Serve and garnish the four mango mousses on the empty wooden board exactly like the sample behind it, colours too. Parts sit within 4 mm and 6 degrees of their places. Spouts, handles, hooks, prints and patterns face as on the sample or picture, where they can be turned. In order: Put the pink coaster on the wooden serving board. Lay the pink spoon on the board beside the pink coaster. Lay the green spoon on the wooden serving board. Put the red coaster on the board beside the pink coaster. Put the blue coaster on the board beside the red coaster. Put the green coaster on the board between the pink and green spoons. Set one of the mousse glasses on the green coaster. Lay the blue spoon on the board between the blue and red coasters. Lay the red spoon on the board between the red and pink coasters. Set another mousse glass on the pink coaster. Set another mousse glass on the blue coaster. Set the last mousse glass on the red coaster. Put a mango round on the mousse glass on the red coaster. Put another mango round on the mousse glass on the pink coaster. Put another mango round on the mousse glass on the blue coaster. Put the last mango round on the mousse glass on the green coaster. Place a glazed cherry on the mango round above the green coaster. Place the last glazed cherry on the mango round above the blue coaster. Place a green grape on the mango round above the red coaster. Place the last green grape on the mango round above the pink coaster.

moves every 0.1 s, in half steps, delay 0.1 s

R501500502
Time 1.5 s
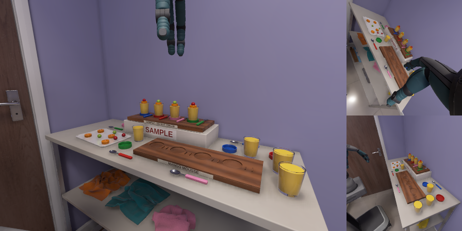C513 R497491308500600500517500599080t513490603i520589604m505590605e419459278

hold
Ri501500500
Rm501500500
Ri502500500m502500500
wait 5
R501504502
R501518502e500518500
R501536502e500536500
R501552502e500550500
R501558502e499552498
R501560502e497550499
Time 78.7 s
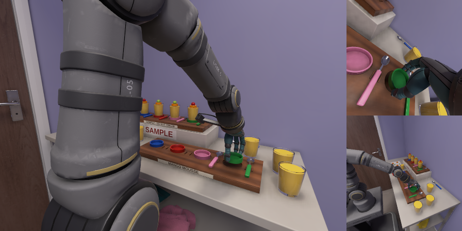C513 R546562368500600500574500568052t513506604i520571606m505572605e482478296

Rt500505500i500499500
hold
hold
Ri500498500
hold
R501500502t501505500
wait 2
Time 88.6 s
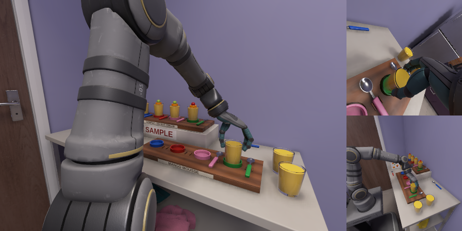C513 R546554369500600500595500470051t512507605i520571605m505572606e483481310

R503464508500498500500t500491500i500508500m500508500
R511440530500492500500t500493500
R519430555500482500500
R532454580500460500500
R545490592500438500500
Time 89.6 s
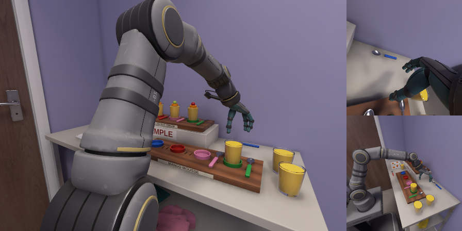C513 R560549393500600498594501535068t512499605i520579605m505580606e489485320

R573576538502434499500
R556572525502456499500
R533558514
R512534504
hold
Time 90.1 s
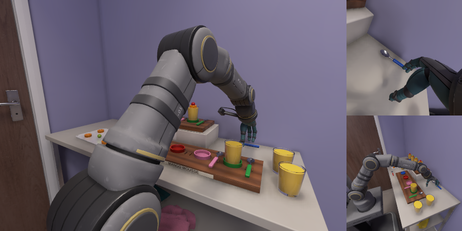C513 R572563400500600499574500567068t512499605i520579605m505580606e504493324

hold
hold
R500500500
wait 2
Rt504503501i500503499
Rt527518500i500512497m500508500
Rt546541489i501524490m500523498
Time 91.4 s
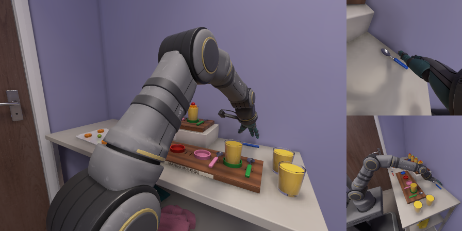C513 R573565399500600499574500567029t557579568i522617585m504624591e505494325

Rt494500503i501496504m500481513
Rt494491510i502484514m500433514
Rt487486513i502479516m501410482
Rt480486511m501428453
Rt482490506i501491505
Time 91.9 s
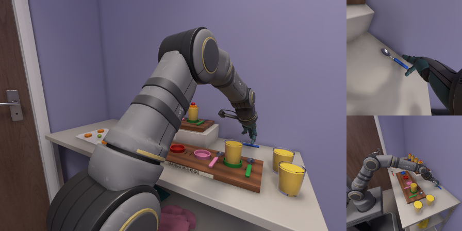C513 R572565399500600499574500567000t545573576i524603597m504549593e505494324

Rt487494501m500495474
Rt493495501i500497502
Ri500495502m500501497
R503500503t498490499
R506502511503498501500t499495500m500500499
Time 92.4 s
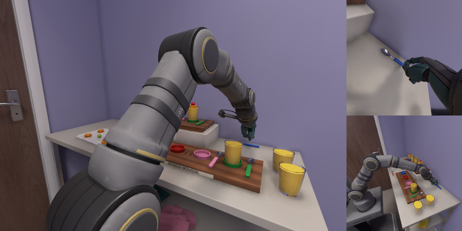C513 R573564400500600499574500567000t528570580i525594601m504534554e505494324

R510504522t499497500
R514506533
R515506537
R511506532t500499500
R507510521
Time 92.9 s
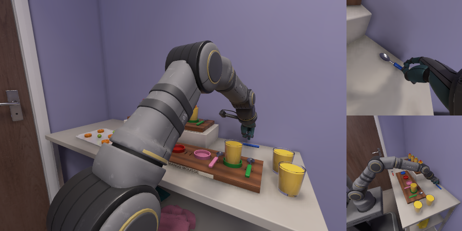C513 R575566406500600500574500568000t527566580i525592602m504534554e508498328

R505518509
R503528503
R502530499
R500526500
hold
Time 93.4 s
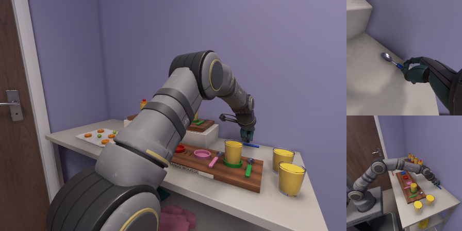C513 R576571407500600500574500568000t527566580i525592602m504534554e509501330

R499506498
hold
hold
hold
R499498498
R495498493498500501500
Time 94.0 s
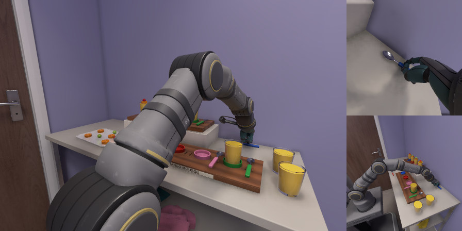C513 R576572407500600500574500568000t527566580i525592602m504534554e509502331

R491498486
R486498479
R484500474
R484500474
R488500479
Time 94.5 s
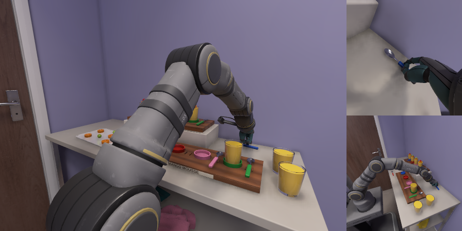C513 R573572403500600500574500568000t527566580i525592602m504534554e507499329

R492498484
R495494491
R499490496
R500480500
R501472502
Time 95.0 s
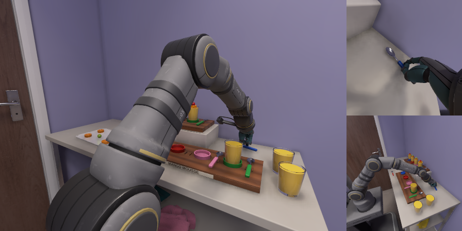C513 R571571401500600500574500568000t527566580i525592602m504534554e506496326

R500466500
R500466500
R502474499
hold
hold
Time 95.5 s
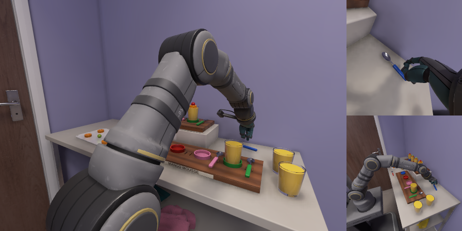C513 R571564401500600500574500568000t527566580i525592602m504534554e505494325

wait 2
Rt500495507i499500501m500499504
Rt498476520i498499501m500499518
Rt492452526i496497502m500522544
Rt489433518i496497502m501550547
Rt489450508m501550533
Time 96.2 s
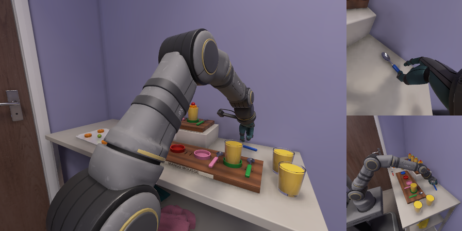C513 R572564401500600500574500568014t524537602i522591603m504538584e505494325

Rt491463498m501537511
Rm501520500
hold
Rt499503500i500498501m500498500
R506500504502502499500t500511501i500492501m500488500
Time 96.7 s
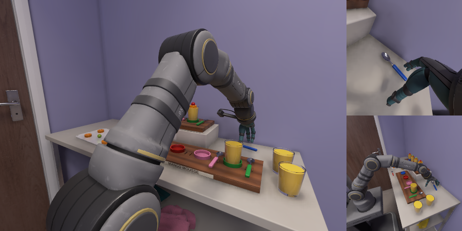C513 R572564401500600500574500568080t513490604i520589604m506589605e505494325

R514500510502506499500t500515501i500488501
R528500520502510499500t500512500i500488500m500489500
R537500527500514500500t500510500i500489500m500488500
R537504525500514500500t500511500i500489500m500488500
R526508518500510500500t500513500i500488500m500488500
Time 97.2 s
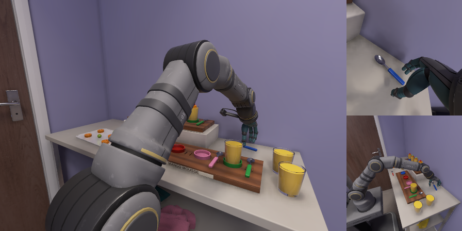C513 R577564405500600500578500563051t513508605i520573605m505570606e507498328

R516506509t500507500i500489500m500495500
Ri500495500m500494500
Rt500503500i500495500
Rt500505499m500496499
Rt500501500i500498500m500499500
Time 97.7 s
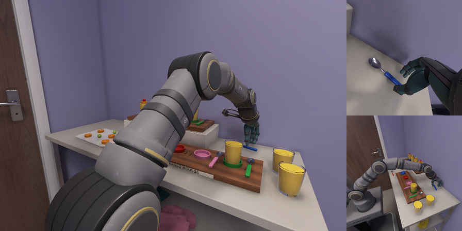C513 R579566407500600500580500560030t513517605i520561605m505560606e509502332

Rt500504499i500498499m500498499
Rt499500500i500499500m500501500
hold
Rt500499500m500501500
Rt500501500i500498500m500498500
R501506497t500503500m500499500
R503514497499496498500t500501500
R505524496t500503500i500498500m500499500
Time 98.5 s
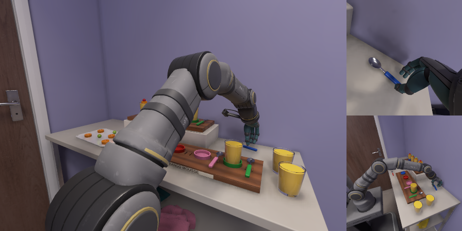C513 R579566406500600500580500560024t513521604i520558605m505558605e509502331

R504528499t501509498i500495499m500496499
R504526499t500499500i501500500m500499500
R502518499t500498500i500501500
R501510497
hold
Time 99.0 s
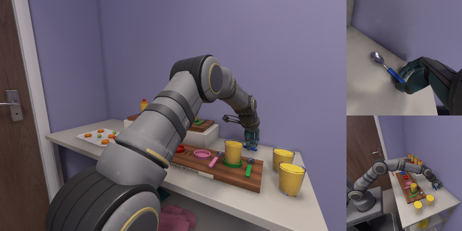C513 R580571406501600500579499562020t513524604i520556605m505557605e510503332

hold
Rt500497501i500501500
hold
Rt500499501i500499500m500499500
R500504500499498503500t500503500i500496500m500496500
hold
Rt500503500i500496500m500496500
Rt499503500i500496500m500496500
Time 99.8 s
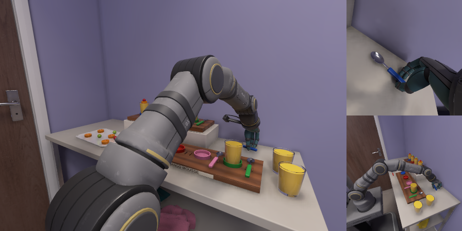C513 R580571406500600500578500562016t513525604i520554605m505554605e510503332

Rt499503500i500495500m500496500
Rt500504500m500496500
R500502500t500501500i500499500m499500500
R500498500t500505498i499498499m500498499
R500478500t501510497i499496498m500497498
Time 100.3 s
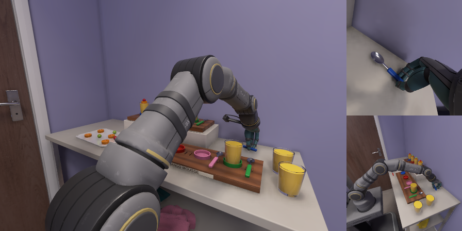C513 R580571406500600500578500562011t513527605i520550605m505550605e510503332

R498452501t501511496i499495498m500495498
R489416500t501510497
R478394497500502500500
R458384494500510500500t500508498
R440388492500520500500
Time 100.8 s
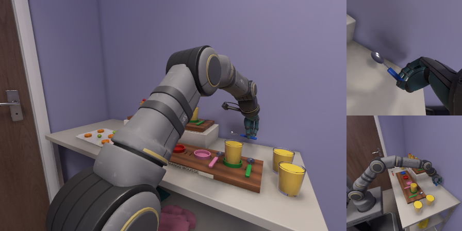C513 R577556406500600500579500562008t513529604i520549605m505549605e508500330

R418408489500530500500
R402428486498538501500
R391454486498542501500t501509497i499495499m500495498
R388474484498544501500
R391490486500546500500
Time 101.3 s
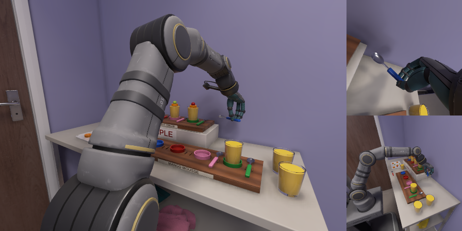C513 R557539403500600500592500540008t513529604i520549605m505549604e493489325

R393498485500546500500
R395500486500546500500
R397502485498544501500
R397502485498546501500
R398502487498546501500
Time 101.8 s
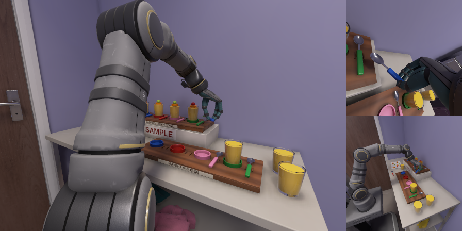C513 R533538400500600500600500506007t513529604i519549605m506549604e481485322

R396502488498546501500
R393504487498544501500
R391510486498544501500
R386518485498544501500
R386538485499544503500
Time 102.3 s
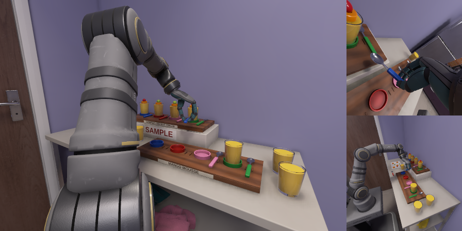C513 R509539397500600500596500471007t513529604i519549605m506549604e474486324

R391556486501540502500
R411578487498530501500
R435592489498520501500
R462586494
R483568495501504502500
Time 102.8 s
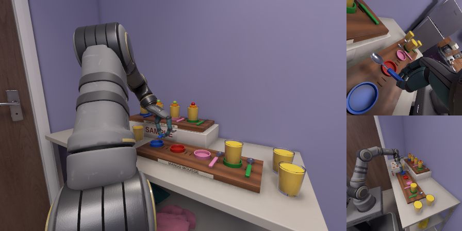C513 R488554394500600499586500448007t513529604i519549605m506549604e468490329

R495538498
R502516499
hold
hold
R502498499
hold
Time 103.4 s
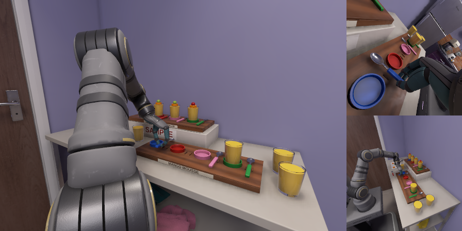C513 R487561394499600500585500447007t513529604i519549605m506549604e466492330

hold
hold
hold
R504498499
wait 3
R503506501
R504512501501500497500
R504518501
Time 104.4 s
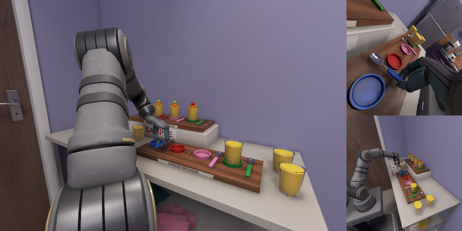C513 R487562394499600500585500447007t513529604i519549605m506549604e466492330

R504520501
R502518499
R502514499
hold
hold
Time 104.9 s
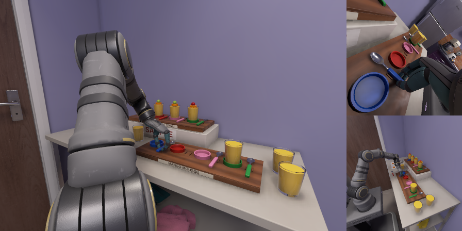C513 R487566394501600500585500447007t513529604i519549605m506549605e466493331

hold
Rt501507498i500496498m499496498
R502500499501500502500t500502500i500499500m500499500
Rt500499500i500501500m500501500
Rt500499500i500502500m500502500
Rt500498500i500502500m500502500
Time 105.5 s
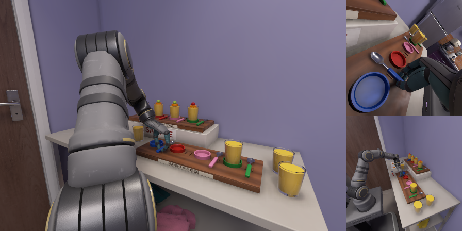C513 R487566394500600500585500447009t513527604i520550605m506550605e466493331

R502498499t500498500i500503500m500503500
R502496499t500494500i500507500m500506500
R500492500t500493500i500509500m500509500
R490476497500496500500t500494500
R476462492500490500500t500496500
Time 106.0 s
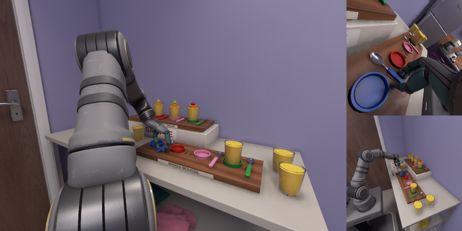C513 R487565394500600500585500447021t513522604i520556605m506556605e466493331

R453458483500468500500
R434466477498444501500
R426480475500426500500t500499500
R426490475500420500500
R430498476500420500500
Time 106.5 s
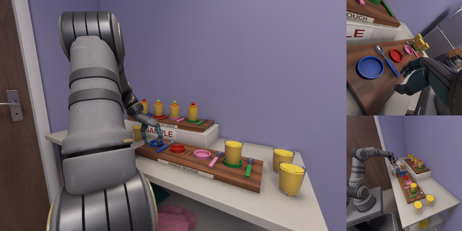C513 R476558391500600500597500474029t513519604i520560605m506560605e465486322

R433502477500418500500
R433504477500418500500
R431508478501420502500
R428512477501424502500
R428518477498430501500
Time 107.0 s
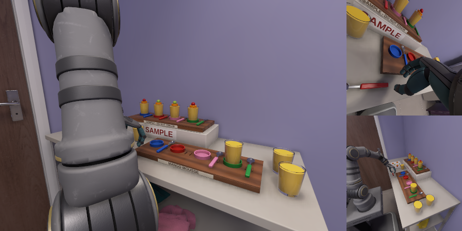C513 R460559385500600500593500537029t512518604i520560605m506560605e468481308

R443524482500448500500
R461528486500470500500
R481522494501488502500
hold
hold
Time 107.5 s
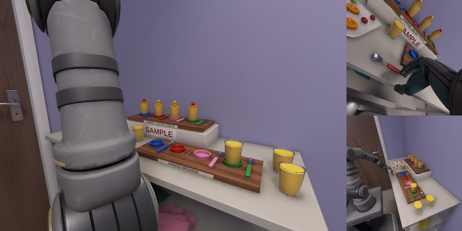C513 R448564382500600500574500568029t512518604i520560605m506560605e469480304

hold
hold
R502498499t504501501i501504500m500501501
Rt524513498i502519499m500510502
Rt541530488i502539493m500535501
Rt541546473i502547484m499553492
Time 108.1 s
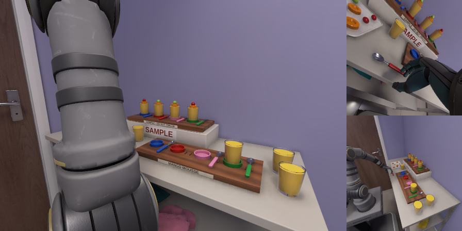C513 R448564382500600500574500568032t525523605i521571605m506566606e469480304

Rt520554463i501540479m498551484
Rt497545466i500521485m498533483
Rt488528479i500509492
Rt490511493i500502499m500504497
Rt496499504i501496504m500479512
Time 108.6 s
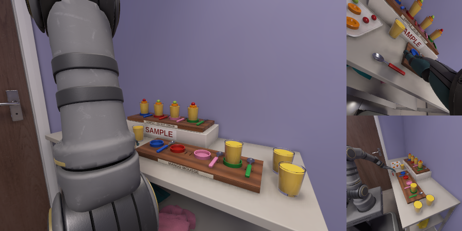C513 R448564382500600500574500568023t551584564i522616586m504623591e469480304

Rt493491511i501485512m500434510
Rt486485514i502480514m501413478
Rt481483513m501434454
Rt484490506i501491505m501471451
Rt490493502i500493503
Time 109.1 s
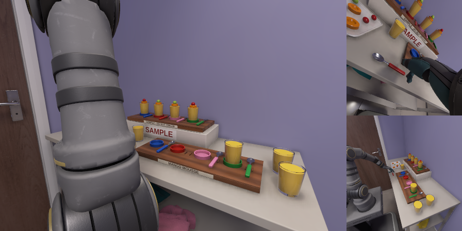C513 R448564382500600500574500568000t534570579i524598600m505535570e469480304

Rt496498499
Rt499498500
R503502501
R503508501499498498500
R503516501t500499500
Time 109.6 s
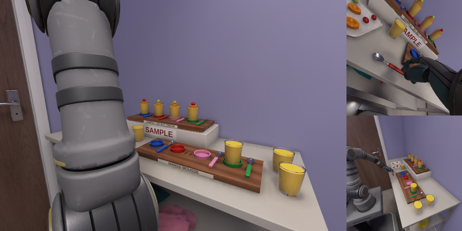C513 R448565382500600500574500568000t527566579i524593602m505534554e469480304

R503526501
R500532500
R503532501
R502526499
hold
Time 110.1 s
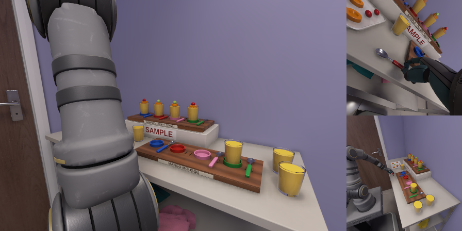C513 R448571382501600500573500568000t527566579i524593602m505534554e467481307

R502506499
hold
hold
hold
R499498496499502503500
R495498493
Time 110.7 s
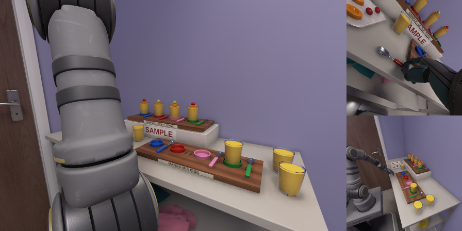C513 R448572382500600500573500568000t527566579i524593602m505534554e466481308

R493498486
R488498479
R488498479
R490498484
R497496492
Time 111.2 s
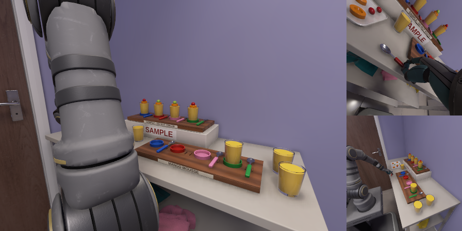C513 R446572378500600500574501568000t527566579i524593602m505534554e467480306

R501490497
R502480499
R502470499
R502464499
R503464501
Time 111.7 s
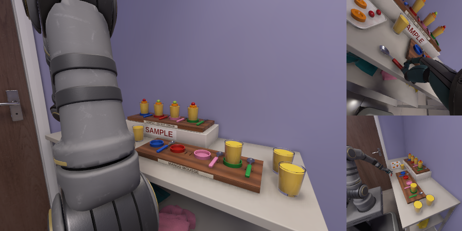C513 R445568377500600499573501568000t527566579i524593602m505534554e468480305

R503476501
hold
hold
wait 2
Rt500494507i499499501m500499504
Rt498476520i498498501m500499518
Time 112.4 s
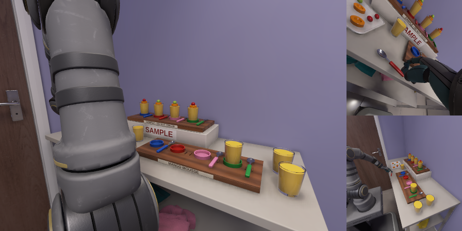C513 R445564377500600499574501568000t527566579i524593602m505534554e469479303

Rt492452526i497497502m500522544
Rt487434519i497497502m500550547
hold
Rt491463498m501536511
Rm501519500
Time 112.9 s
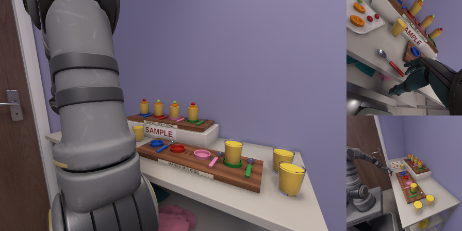C513 R445564377500600499574501568069t516501606i521590604m505576606e469479303

hold
Rt499502500i499499500m500499499
R508498506502500499500t500510501i499493501m500489500
R514498514502498499500t500515501i500488501m500488500
R525498527502494499500t500513500i500486500m500487500
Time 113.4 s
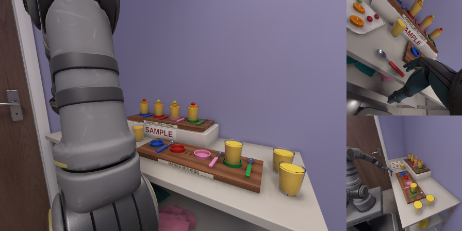C513 R446564378500600500574500568073t513497605i520585605m505581605e469479303

R531500540500490500500t499511500i500488500m500488500
R530504538500492500500t500511500i500489500m500488500
R523506530500494500500t500513500i500488500m500488500
R514506516t500506500i500488500m500495500
Rt500504500i500495500m500495500
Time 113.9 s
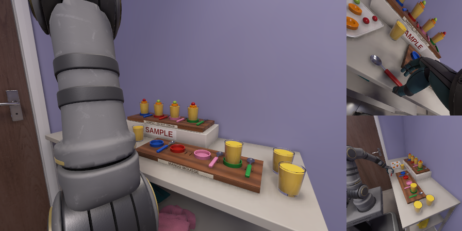C513 R451565385500600500570500572036t513515605i520565605m505563605e469480305

Rt500503500i500496500m500497500
Rt500504499
Rt500501500i500499500m500499500
Rt500504499i500498499m500498499
Rt501510498i500494499m500495499
Rt500501500i500499500m500499500
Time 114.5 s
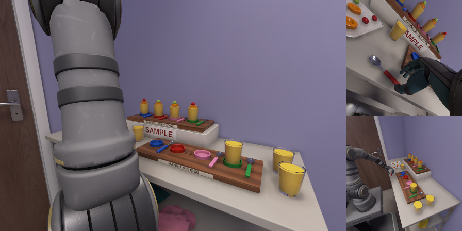C513 R451565386500600500570500572028t513519604i520560605m505559605e469480305

Rm500501501
R503500501t499497501i500501501m500501501
R501506502500502500500t500502500i500499500m500499500
R501514502501506502500t500500501i500499500m500499500
R498522501501508502500
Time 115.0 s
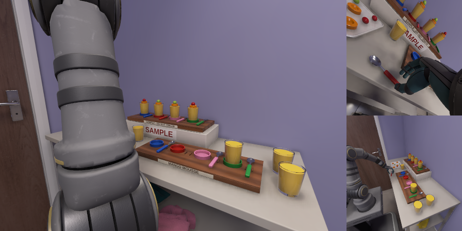C513 R451566386500600500570500572023t513521604i520558605m505558605e469480306

R500526500t500499500
R500524500500504500500
R503518501
R503510501
hold
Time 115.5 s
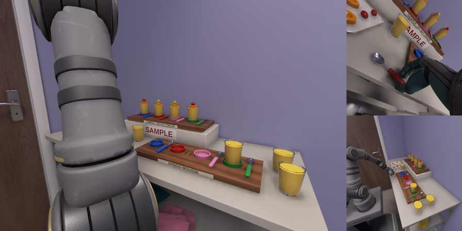C513 R451571386500600500573500569023t513522604i520557605m505557605e467481309

hold
Rt500504500i500496500m500496500
Ri500495500m500495500
Rt500505500
Rt500505500i500495500m500495500
Rt500505500i500496500m500496500
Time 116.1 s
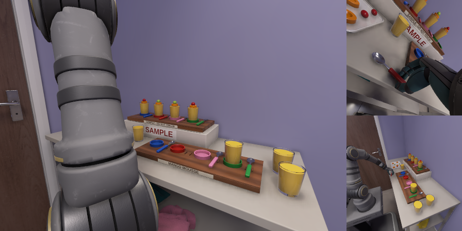C513 R451571386500600500573500569017t513523605i520553605m505553605e467481309

Rt500505500
R504502501499500498500t500502500i500499500m500499500
R504498501t501507498i500497499m500497499
R508480499t501511496i499495498m500495498
R518458498500504500500t501513496i499493498m500494498
